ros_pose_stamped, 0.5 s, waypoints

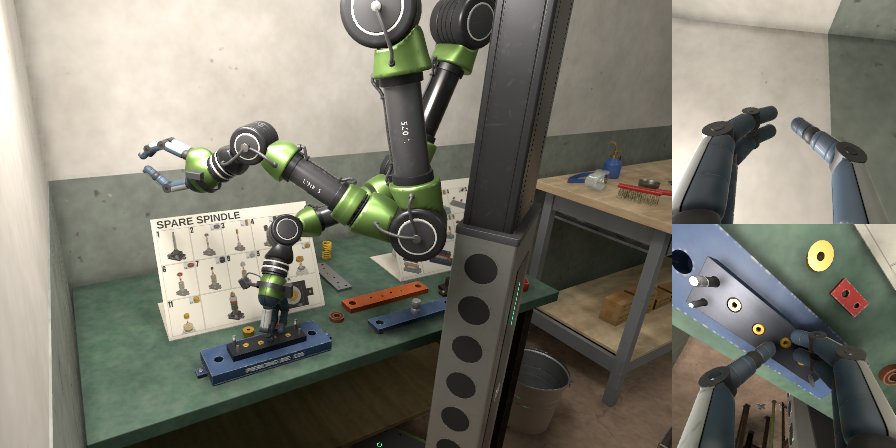R 301 228 841, 0 -1 -100, 27 -96 1, 17, tips 0 -18 145, 12 16 146, -12 17 147. L 510 355 1236, 95 29 5, 4 1 -100, 15, tips 0 16 145, 12 -15 146, -12 -16 146. Base. Camera -281 977 1489, 46 -81 -37, -86 -51 4
right_pose: {position: {x: 0.3009, y: 0.2279, z: 0.8408}, orientation: {x: 0.991, y: 0.135, z: 0.001, w: 0.006}}
right_gripper: {position: 0.0174}
right_thumb: {thumb_x: 0.0000, thumb_y: -0.0181, thumb_z: 0.1450}
right_index: {index_x: 0.0115, index_y: 0.0160, index_z: 0.1465}
right_middle: {middle_x: -0.0115, middle_y: 0.0170, middle_z: 0.1465}
left_pose: {position: {x: 0.5105, y: 0.3555, z: 1.2360}, orientation: {x: -0.557, y: 0.409, z: -0.430, w: 0.581}}
left_gripper: {position: 0.0149}
left_thumb: {thumb_x: 0.0000, thumb_y: 0.0165, thumb_z: 0.1453}
left_index: {index_x: 0.0115, index_y: -0.0155, index_z: 0.1464}
left_middle: {middle_x: -0.0115, middle_y: -0.0155, middle_z: 0.1464}
base: {forward: 0.0000, left: 0.0000, turn_left: 0.000}

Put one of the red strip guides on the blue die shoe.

right_pose: {position: {x: 0.3035, y: 0.2243, z: 0.8694}, orientation: {x: 0.989, y: 0.150, z: 0.001, w: 0.009}}
right_gripper: {position: 0.0318}
right_thumb: {thumb_x: 0.0000, thumb_y: -0.0258, thumb_z: 0.1450}
right_index: {index_x: 0.0115, index_y: 0.0248, index_z: 0.1465}
right_middle: {middle_x: -0.0115, middle_y: 0.0242, middle_z: 0.1466}
left_pose: {position: {x: 0.5103, y: 0.3558, z: 1.2360}, orientation: {x: -0.556, y: 0.410, z: -0.430, w: 0.582}}
left_gripper: {position: 0.0150}
left_thumb: {thumb_x: 0.0000, thumb_y: 0.0164, thumb_z: 0.1452}
left_index: {index_x: 0.0115, index_y: -0.0158, index_z: 0.1462}
left_middle: {middle_x: -0.0115, middle_y: -0.0158, middle_z: 0.1460}
base: {forward: 0.0001, left: 0.0000, turn_left: 0.000}
